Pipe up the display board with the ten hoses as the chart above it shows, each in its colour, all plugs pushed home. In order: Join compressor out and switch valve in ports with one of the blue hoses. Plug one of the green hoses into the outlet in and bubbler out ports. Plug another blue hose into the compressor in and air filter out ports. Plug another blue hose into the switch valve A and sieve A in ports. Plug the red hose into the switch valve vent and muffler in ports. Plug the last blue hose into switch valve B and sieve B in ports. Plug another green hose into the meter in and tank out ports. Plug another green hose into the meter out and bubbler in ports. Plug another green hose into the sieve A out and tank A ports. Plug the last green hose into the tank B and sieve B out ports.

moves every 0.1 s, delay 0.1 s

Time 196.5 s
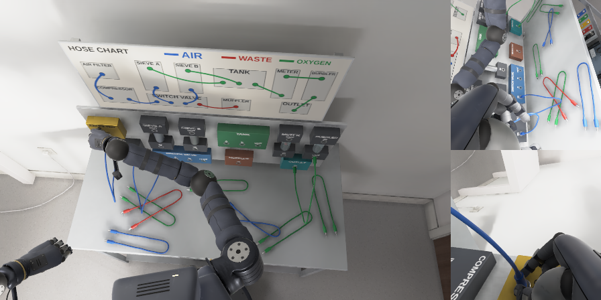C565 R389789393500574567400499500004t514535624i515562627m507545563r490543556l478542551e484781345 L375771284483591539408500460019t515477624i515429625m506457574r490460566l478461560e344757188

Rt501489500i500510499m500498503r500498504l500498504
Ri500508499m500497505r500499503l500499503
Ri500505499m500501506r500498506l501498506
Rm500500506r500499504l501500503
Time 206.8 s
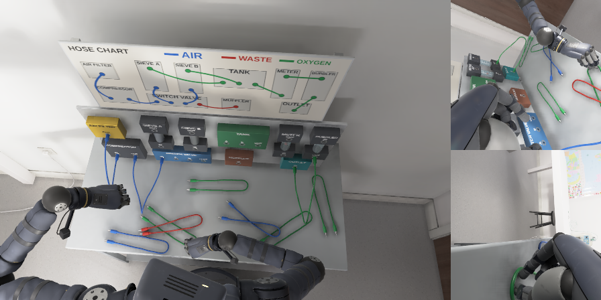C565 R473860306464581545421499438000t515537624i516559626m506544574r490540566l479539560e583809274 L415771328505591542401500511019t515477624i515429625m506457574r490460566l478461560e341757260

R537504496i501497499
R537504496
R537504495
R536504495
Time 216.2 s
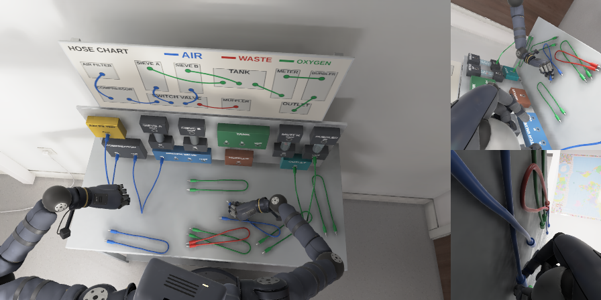C565 R511859347440559554433500426000t515536624i516558626m506544570r490540562l479539556e593799278 L416771328505591542401500511019t515477624i515429625m506457574r490460566l478461560e341757260

R500468500t501514495m500500497r500500497l500500498
R500460500501500501500m500500497l500500498e515480501
R499451501502501502500m500500497r500501497l500500498
R497445501502501503500t502516495i502483494m500500497l500501498
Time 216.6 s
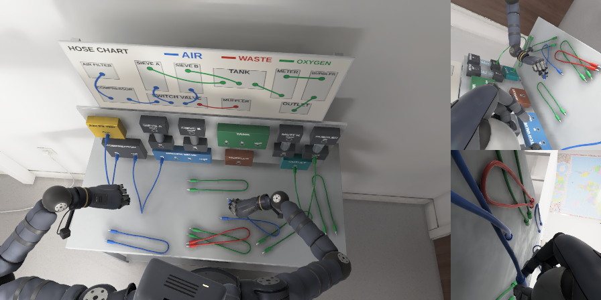C565 R511844347440558555433500426001t515535624i517559626m506544566r490540559l479539553e599791278 L415771328505591542401500511019t515477624i515429625m506457574r490460566l478461560e341757260

R493440500503502504500t502514495i502485494m500500497
R489437500504504505500t502518494i502482493m500501498r500501499l500501499e513478499
R486434501506505506500t502521492i503479491l500501499e511478501
R485434502506506506500t503524491i505476490r500501499e508481503
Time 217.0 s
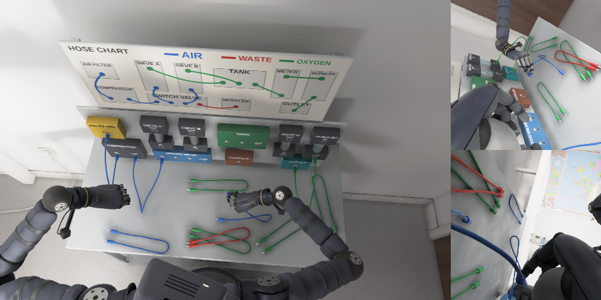C565 R507817347439551561429500429001t515535624i516558626m507545563r490541557l478541552e604782278 L416771328505591542401500511019t515477624i515429625m506457574r490460566l478461560e341757260

R484434502506506506500t503526489i505474488r499501499l500501499e506483505
R483434502507506506500t504529487i506471486r499501499e504484508
R483433502507506506500t504530486i506469485r500501499e502485511
R483434502507506506500e499485515
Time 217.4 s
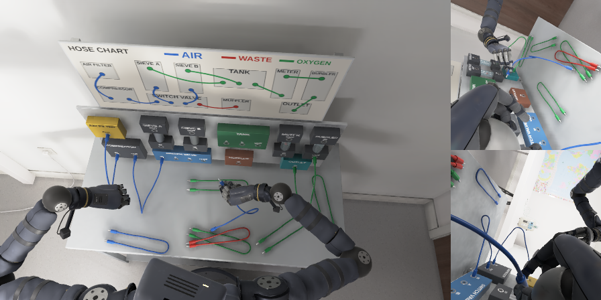C565 R500788348442540571423501436000t515536624i516558626m507545563r490542556l478542551e606774282 L416771328505591542401500511019t515477624i515429625m506457574r490460566l478461560e341757260

R483434502507506506500r500501500e497484519
R482434502507506506500
R482434502507506505500
R482434501507506505500
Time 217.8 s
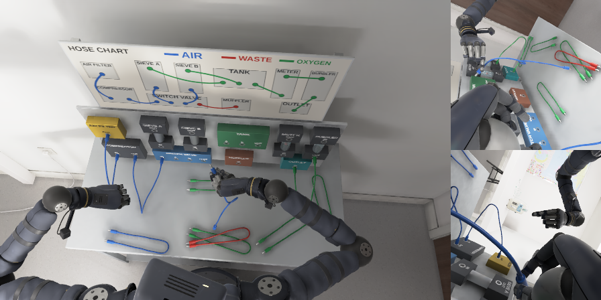C565 R493759349446527579417500444000t515536624i516558626m507545563r490543556l478542550e603767292 L416771328505591542401500511019t515477624i515429625m506457574r490460566l478461560e341757260

R483434502508507505500
R483434502508507505500
R483433502507506505500
R483435502507506505500
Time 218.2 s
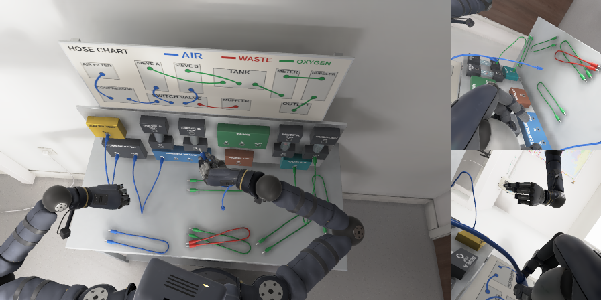C565 R487733350452516586413501451000t515536624i516558626m507545563r490543556l478542550e597762303 L416771328505591542401500511019t515477624i515429625m506457574r490460566l478461560e341757260

R484442502507506504500
R486451501506505503500
R491464500505503502500
R495477500503502501500t503522491i504476489m500500499
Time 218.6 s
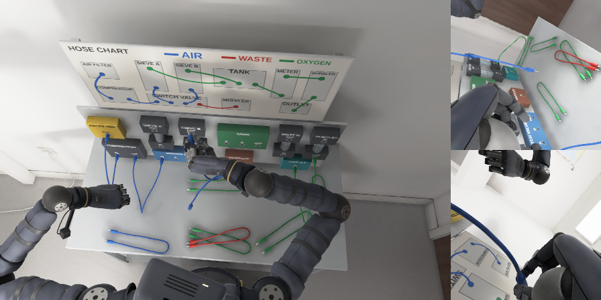C565 R480706351459504591409500459000t515536624i516558626m507545563r490543556l478542550e583748317 L415771328505591542401500511019t515477624i515429625m506457574r490460566l478461560e341757260

R499489500502501501500t502514495i503484494r500500499
R500497500t502513495i502485494
hold
R500500500
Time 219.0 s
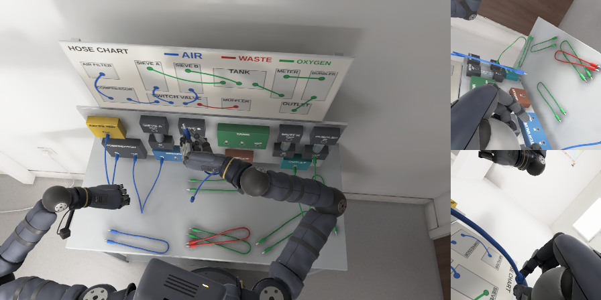C565 R479701352460502592408500460002t515535624i517558626m507545562r490543555l478542550e582746318 L416771328505591542401500511019t515477624i515429625m506457574r490460566l478461560e341757260

hold
hold
hold
hold
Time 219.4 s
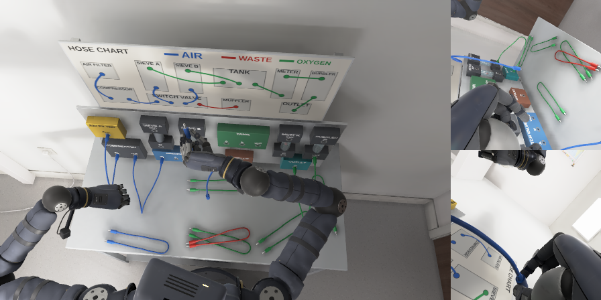C565 R479701351460501592408500460002t516535624i516558626m507545562r490543555l478542550e582746318 L415771328505591542401500511019t515477624i515429625m506457574r490460566l478461560e341757260

hold
hold
hold
hold
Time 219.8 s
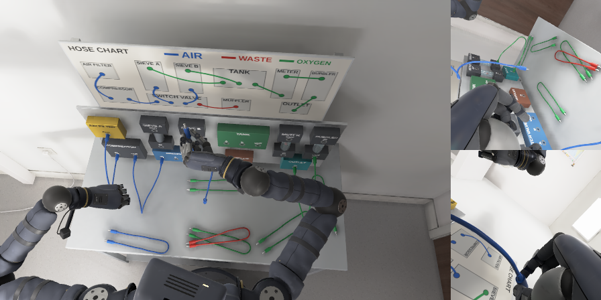C565 R479701352460501592408500460002t516535624i516558626m507545562r490543555l478542550e582746318 L416771328505591542401500511019t515477624i515429625m506457574r490460566l478461560e341757260

hold
hold
hold
hold
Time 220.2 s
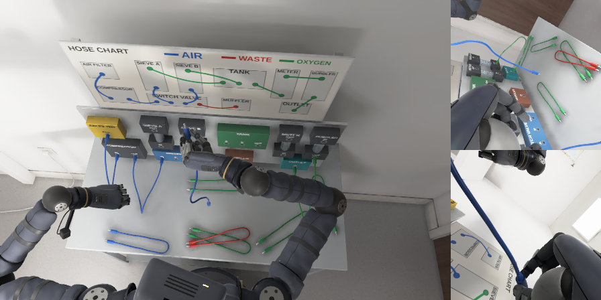C565 R479701352460501592408500460002t516535624i516558626m507545562r490543555l478542550e582746318 L416771328505591542401500511019t515477624i515429625m506457574r490460566l478461560e341757260

hold
hold
hold
hold
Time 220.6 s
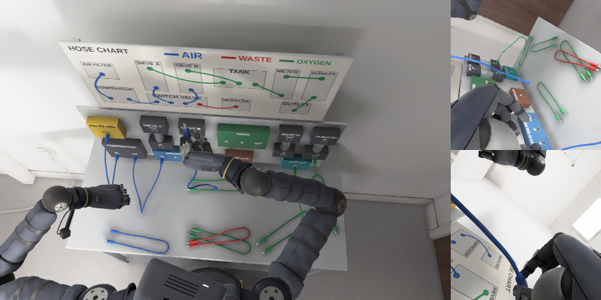C565 R479701352460501592408500460002t516535624i516558626m507545562r490543555l478542550e582746318 L416771328505591542401500511019t515477624i515429625m506457574r490460566l478461560e341757260

hold
hold
hold
hold
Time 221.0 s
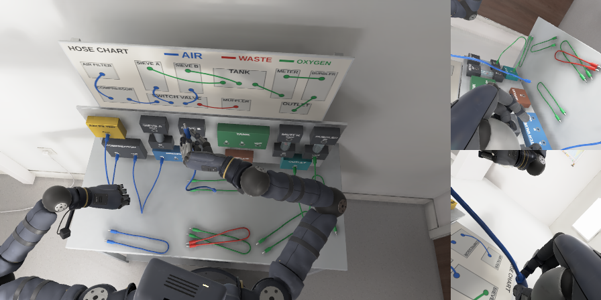C565 R479701352460501592408500460002t516535624i516558626m507545562r490543555l478542550e582746318 L416771328505591542401500511019t515477624i515429625m506457574r490460566l478461560e341757260

hold
hold
hold
hold
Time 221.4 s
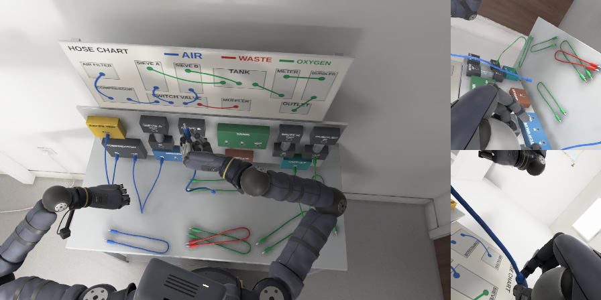C565 R479701352460501592408500460002t516535624i516558626m507545562r490543555l478542550e582746318 L416771328505591542401500511019t515477624i515429625m506457574r490460566l478461560e341757260

hold
hold
hold
hold
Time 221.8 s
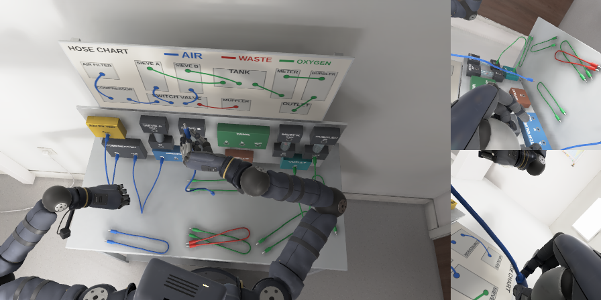C565 R479701352460501592408500460002t516535624i516558626m507545562r490543555l478542550e582746318 L416771328505591542401500511019t515477624i515429625m506457574r490460566l478461560e341757260

hold
hold
hold
hold
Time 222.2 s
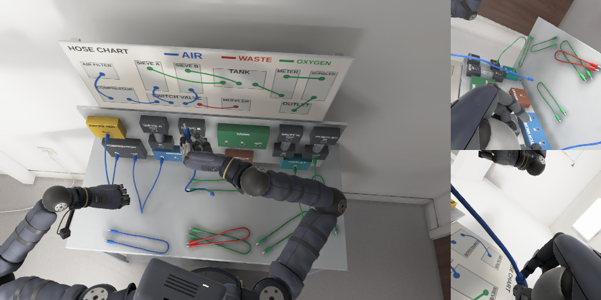C565 R479701352460501592408500460002t516535624i516558626m507545562r490543555l478542550e582746318 L416771328505591542401500511019t515477624i515429625m506457574r490460566l478461560e341757260

hold
hold
hold
hold
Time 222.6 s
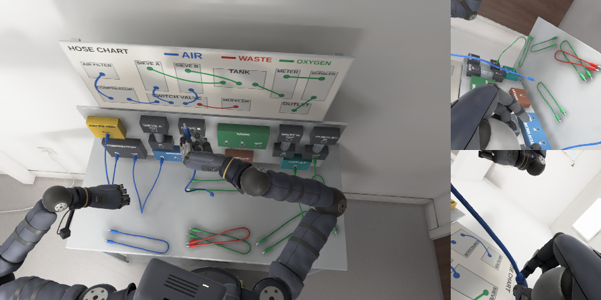C565 R479701352460501592408500460002t516535624i516558626m507545562r490543555l478542550e582746318 L416771328505591542401500511019t515477624i515429625m506457574r490460566l478461560e341757260

hold
hold
hold
hold
hold
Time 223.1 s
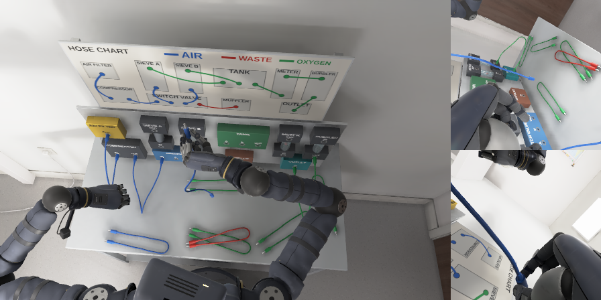C565 R479701352460501592408500460002t516535624i516558626m507545562r490543555l478542550e582746318 L416771328505591542401500511019t515477624i515429625m506457574r490460566l478461560e341757260

Rt500515496
hold
hold
hold
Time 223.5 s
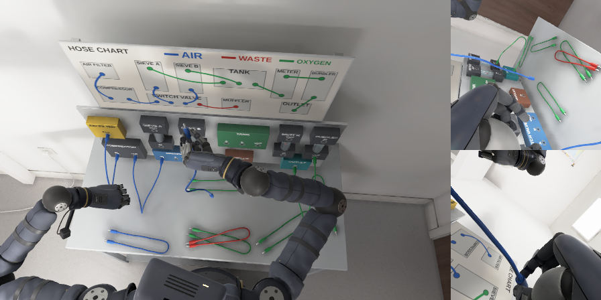C565 R479701352460501592408500460002t515535625i516558626m507545562r490543555l478542550e582746318 L416771328505591542401500511019t515477624i515429625m506457574r490460566l478461560e341757260

hold
hold
hold
hold
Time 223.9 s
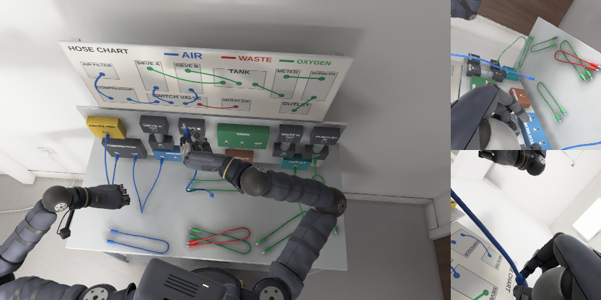C565 R479701352460501592408500460002t515535625i516558626m507545562r490543555l478542550e582746318 L416771328505591542401500511019t515477624i515429625m506457574r490460566l478461560e341757260

hold
hold
hold
hold
L506503503497499500500t500501500i500499500
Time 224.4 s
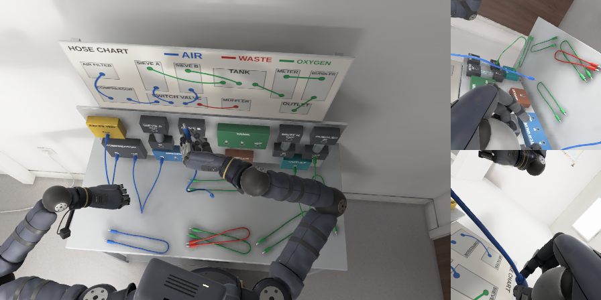C565 R479701352460501592408500460002t515535625i516558626m507545562r490543555l478542550e582746318 L416771328505591542401500511019t515477624i515429625m506457574r490460566l478461560e341757260

L515507506494497500500
Rt502516494i502486495 L526514512489494500500
L536520517484492499500
L546524521480491498500
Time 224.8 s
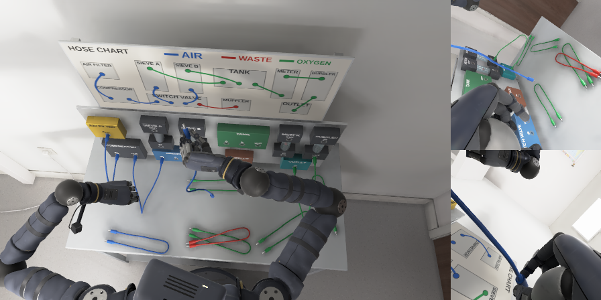C565 R479701351460501592408500460002t515535624i516559626m507545562r490543555l478542550e582746318 L426777332503596527400502503021t515478624i515428625m506457574r490460566l478461560e347764276

L552527523478490497500
L554530523477490496500
L553531523477490495500
L552531523478489494500
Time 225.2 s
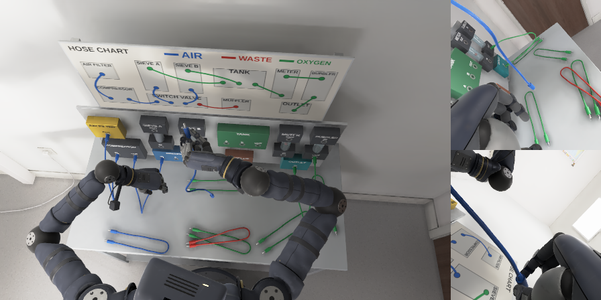C565 R479701352460502592408500460002t515535624i516559626m507545562r490543555l478542550e582746318 L448790341507600493401506487021t515478624i515428625m506457574r490460566l478461560e365774298

L552532523478489493500e542519528
L552532524478490492500
L551532523479491491500
L547531518482491491500
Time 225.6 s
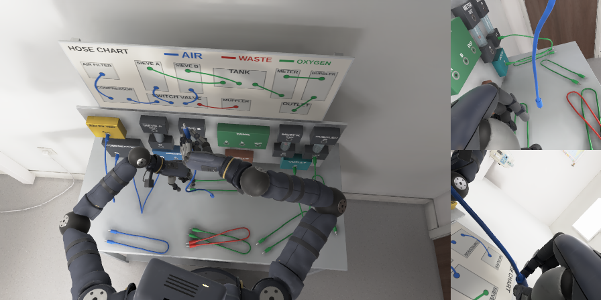C565 R479701352460502592408500460001t515535624i516559626m507545562r490543555l478542550e582746318 L471803350520591463405509471021t515478624i515428625m506457574r490460566l478461560e384782309

L541527511485492492500
L531522502489494493500
L523517493494496495500
L514512488497498497500
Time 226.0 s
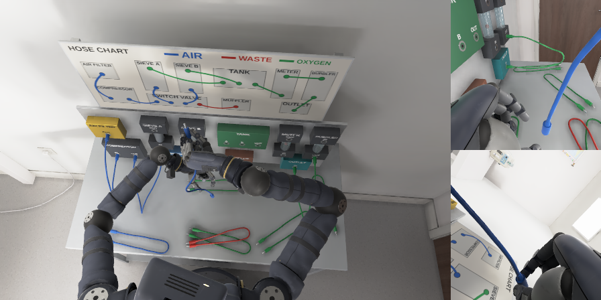C565 R479701352460501592408500460001t515535624i516559626m507545562r490543555l478542550e582746318 L485812352531581450408512462021t515478624i515428625m506457574r490460566l478461560e395789311

L508508486
L505505488
L503503492
L501501496
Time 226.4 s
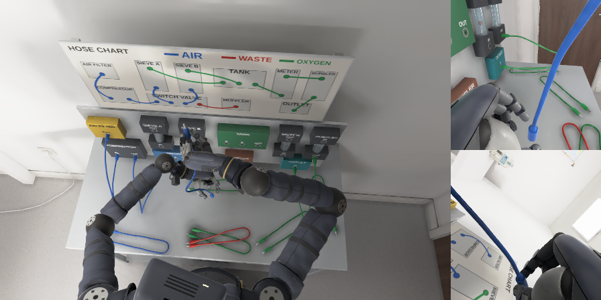C565 R479701351460501592408500460001t515535624i516559626m507545562r490543555l478542550e582747318 L489815346533580449409512461021t515478624i515428625m506457574r490460566l478461560e395793308

L500500499
hold
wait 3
L501500500t500495500i500504500
L501500500501500501500
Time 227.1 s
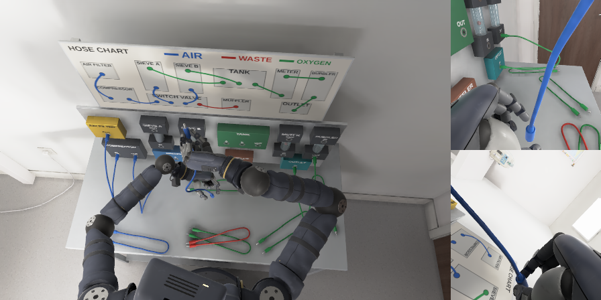C565 R479701352460501592408500460001t515535624i516559626m507545562r490543555l478542550e582747318 L489815346533580449409513460021t515478624i515428625m506457574r490460566l478461560e395793308

L501500500i500504500
Lt500496500i500504500
Li500504500
Lt500497500i500505500
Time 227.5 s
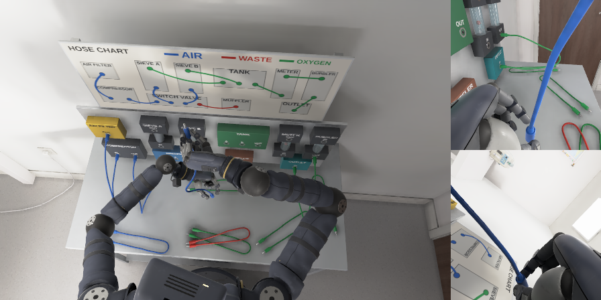C565 R479701352460501592408500460001t515535624i516559626m507545562r490543555l478542550e582747318 L490815346532580450409512461012t515472624i516433625m506457574r490460566l478461560e395793308

Lt500496500i500505500
Li500505500
Lt499497500i500505500
Lt499496500i500505500
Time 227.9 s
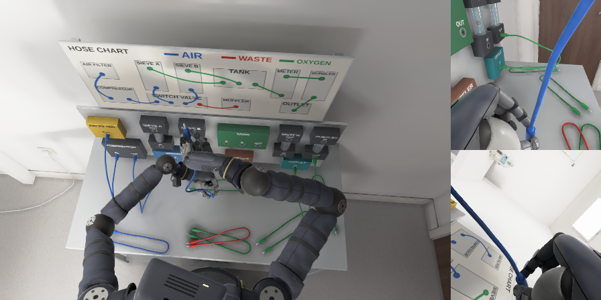C565 R479701352460501592408500460001t515535624i516559626m507545562r490543555l478542550e582747318 L490815346532580450409512461004t515468624i516440626m506457574r490460566l478461560e395793308

Li501505500
Lt501495499i501506498m500500499
Lt502484494i503517493m500500497r500500498l501500498
Lt504473488i505526487r500500497
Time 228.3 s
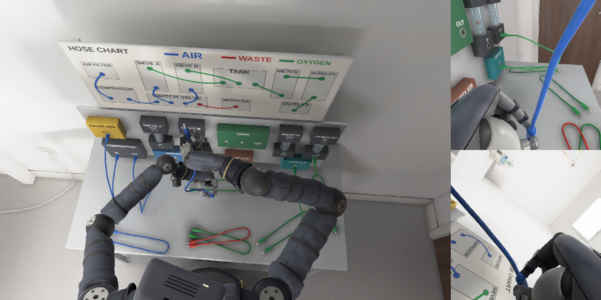C565 R479701352460501592408500460001t515535624i516559626m507545562r490543555l478542550e582747318 L490815346532580450409512461002t515466624i516443625m506456573r490460565l479461559e395793308

Lt504470486i505528485m501500497r500500497l501500497
Li506529486m501500497r500500497
Lm500500497r500500497l501500497
Li506529485m500500497r500500497
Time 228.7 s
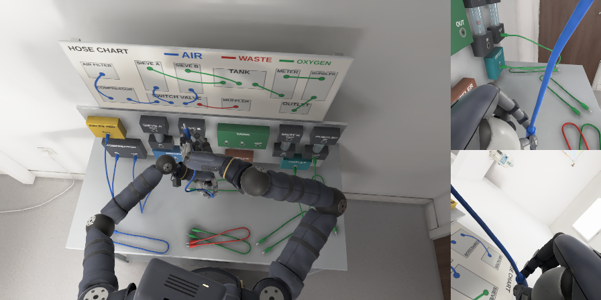C565 R479701352460501592408500460001t515535624i516559626m507545562r490543555l478542550e582747318 L490815346532580450409512461000t515465624i516443626m507456569r490460561l479461556e395793308

Lm500500497r500500497l500500498
Lm500500497r500499497l500500498
hold
Lm500500497r500499498l500499498
R499502500499501500500
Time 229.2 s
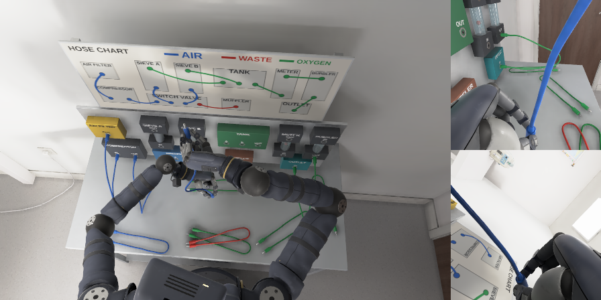C565 R479701352460501592408500460001t515535624i516559626m507545562r490543555l478542550e582747318 L490815346532580450409512461000t515465624i516443625m507456566r490459558l479461553e395793308

R498508501498501499500
R495517503497502499500 L498499501501500500500m500499498r500499499l500499499
R492529505495503498500 L494499502504501500500
R489540507493504497500 L487498505509502500500
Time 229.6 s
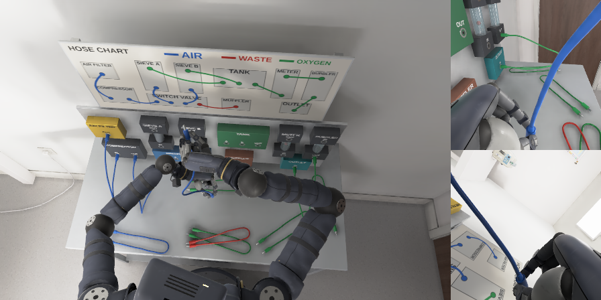C565 R478707352462505593407500462001t515535624i516559626m507545562r490543555l478542550e582748319 L489815346532581451409512461001t515465624i516443625m507455563r490458556l478459551e395793308

R487550508491505497500 L477497508516503500500r499499499l500499500e479493495
R485556509490506497500 L469496511522504500500
R484557509490506496500t501515495i503485495 L462496513527504500500
R484557509490506496500t501519493i503482493m500500501 L459497514531504500500
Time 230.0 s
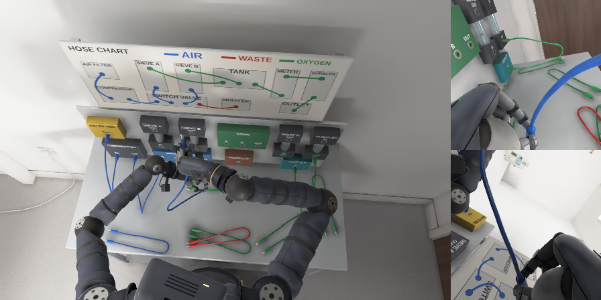C565 R472732357471521593404500471001t515536624i516559626m507545562r490543555l478542550e577759321 L476814352530593477407523472001t515465624i516443625m507455562r490457556l478458551e384790304

R485558510490507497500t501520492i503480492 L459497513532503500500
R485558510489507497500t500515495i502485495 L460498513531501501500
R485558510489506498500 L460497513531500502500
R485558510489506498500t501515495i503484495 L459497513531499503500
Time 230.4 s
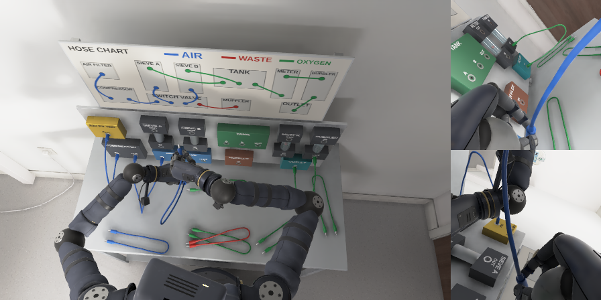C565 R465758361481537591402500480001t515536624i516559626m507545563r490543555l478542550e569771322 L458813359528593522406531487001t515465624i516443625m507455562r490457556l478458551e369790292

R485558510490506498500t501514495 L456496513531498504500
R485557510490506498500t501516494i503482493 L453495514531497505500
R486558510489506499500t501515495i502484494 L450493514531497507500
R486558510489507499500t502518493i503481492 L449492514531497510500e475487466
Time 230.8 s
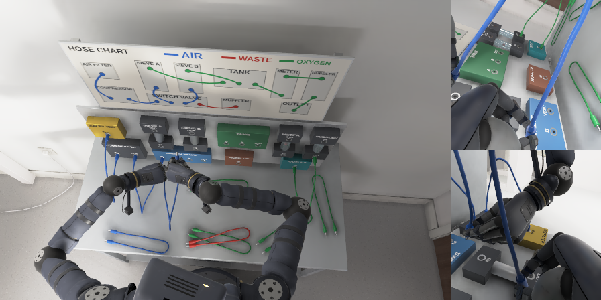C565 R459784366491551585401500489001t515536624i516559626m507545563r490543555l478542550e562783320 L438810367519575563404527498001t515465624i516443625m507455562r490457556l478458551e357788276

R486558511489507499500t502522492i504478491 L450490513532498511500
R485558511490506499500t503525490i505475489 L452488511530500512500
R485558511490506500500t503527488i505473487 L457488509527502512500
R486556510490506500500t504530486i506470485 L465489508523502510500
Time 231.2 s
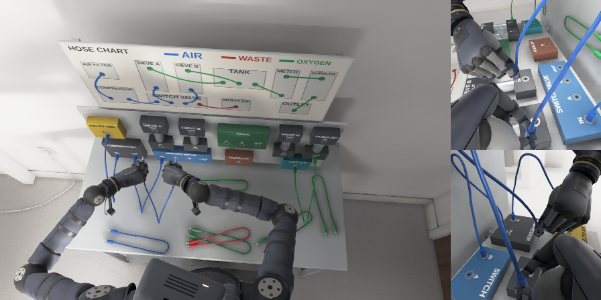C565 R453810370500564577400500499001t515536624i516558626m507545563r490543555l478542550e553794317 L417804373509543590401509506001t515465624i516443625m507455562r490457556l478458551e350784264

R488549509491505500500 L475492506516502507500
R490540508492504501500 L485495503510502505500
R494529506494503501500 L493498502505501503500
R497518503
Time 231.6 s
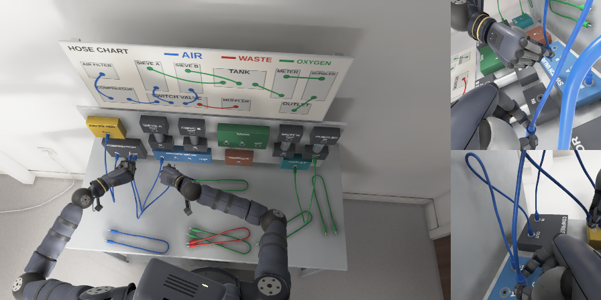C565 R449827373504573569400500505000t515536624i516558626m507545563r490543555l478542550e546799315 L409801374509528596400501509001t515465624i516443625m507455562r490457556l478458551e350786259

R498507501499500500500
R500502500t502521492i504478491m500500499
Rt501514495i502485495 L501499499
hold
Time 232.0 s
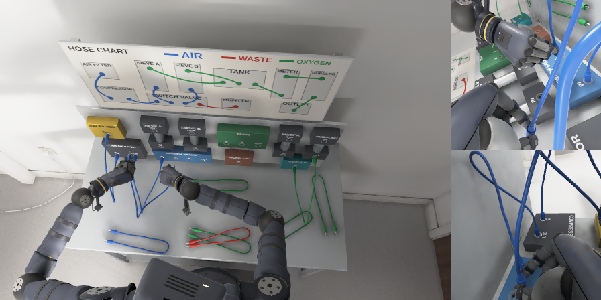C565 R448831374504574567400500506001t515536624i516559626m507545562r490543555l478542550e545800314 L409801375508528596400500509001t515465624i516443625m507455562r490457556l478458551e350787259

hold
Ri503484494
L500500500
L501500500
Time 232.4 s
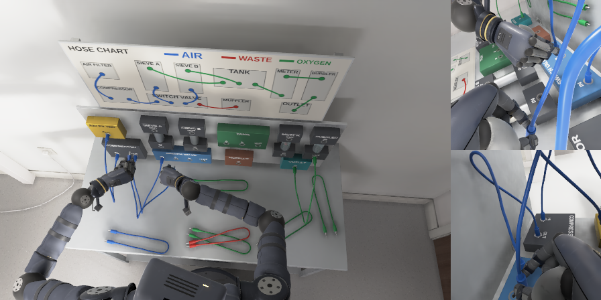C565 R448830374504574567400500506001t515536624i516559626m507545562r490543555l478542550e545800314 L409801374508528596400500509001t515465624i516443625m507455562r490457556l478458551e350786259

hold
hold
hold
hold
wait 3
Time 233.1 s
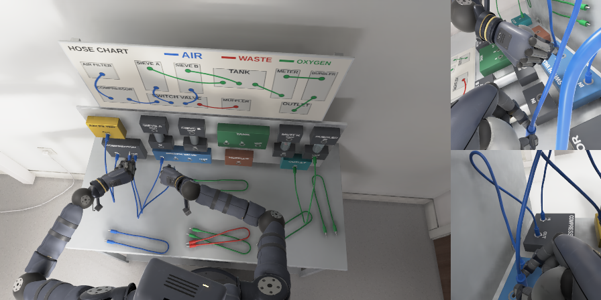C565 R448830374504574567400500506001t515536624i516559626m507545562r490543555l478542550e545800314 L410801374508528596400500509001t515465624i516443625m507455562r490457556l478458551e350787259

hold
hold
hold
hold
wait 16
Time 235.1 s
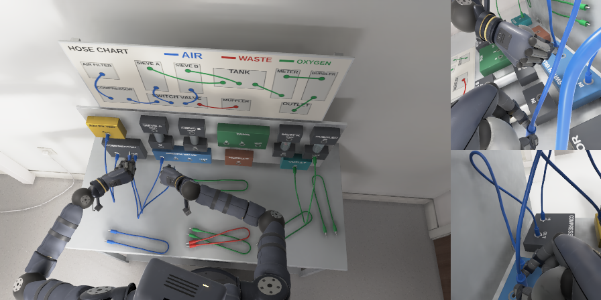C565 R448830374504574567400500506001t515536624i516559626m507545562r490543555l478542550e545800314 L410801374508528596400500509001t515465624i516443625m507455562r490457556l478458551e350787259

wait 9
Lt503472488i506530484
hold
hold
Rt501513495
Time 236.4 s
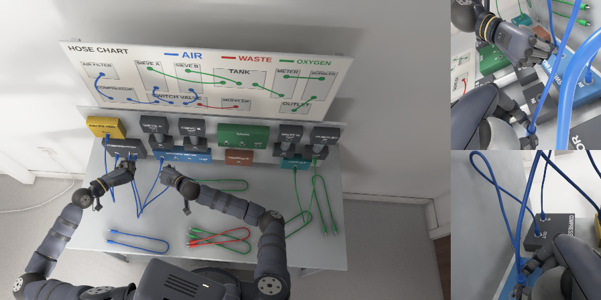C565 R448830374504574567400500506001t515536624i516559626m507545562r490543555l478542550e545800314 L410801375508528596400500509001t515465624i516443625m507455562r490457556l478458551e350787259

hold
hold
hold
hold
